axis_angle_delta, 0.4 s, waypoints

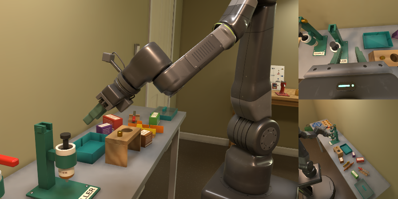R 416 349 208, 66 23 -72, 31 -95 -2, 44. Base. Camera -50 791 410, 53 -82 -23, -83 -55 4

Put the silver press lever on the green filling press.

position: 3.8 -9.4 -2.0; rotation: -0.02 0.26 -0.97 13.9
base: 0.0 0.0 0.0
